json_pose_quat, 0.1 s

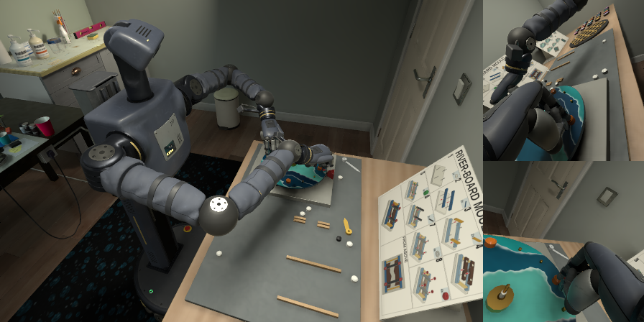R 602 173 79, 17 29 -94, 67 67 33, 0, tips 21 44 80, 17 52 126, 6 44 75, -10 40 66, -23 39 60. L 409 181 78, 11 -30 -95, -48 82 -32, 0, tips 21 -44 81, 17 -48 124, 6 -43 75, -10 -40 67, -22 -39 59. Base. Camera 609 -623 742, -28 72 -64, 94 32 -5
{"right": {"position": [0.602, 0.173, 0.079], "rotation": [0.025, 0.369, 0.913, 0.171], "gripper": 0.000, "thumb": [0.021, 0.044, 0.080], "index": [0.017, 0.052, 0.126], "middle": [0.006, 0.044, 0.075], "ring": [-0.010, 0.040, 0.066], "little": [-0.023, 0.039, 0.060]}, "left": {"position": [0.409, 0.181, 0.078], "rotation": [0.013, -0.251, 0.954, -0.163], "gripper": 0.000, "thumb": [0.021, -0.044, 0.081], "index": [0.017, -0.048, 0.124], "middle": [0.006, -0.043, 0.075], "ring": [-0.010, -0.040, 0.067], "little": [-0.022, -0.039, 0.059]}, "base": [0.000, 0.000, 0.000]}

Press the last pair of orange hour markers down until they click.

{"right": {"position": [0.604, 0.171, 0.051], "rotation": [0.018, 0.372, 0.916, 0.151], "index": [0.019, 0.042, 0.122], "little": [-0.022, 0.039, 0.060]}, "left": {"position": [0.411, 0.185, 0.059], "rotation": [0.001, -0.251, 0.956, -0.152], "thumb": [0.021, -0.044, 0.080], "index": [0.016, -0.049, 0.124], "ring": [-0.010, -0.040, 0.066]}}
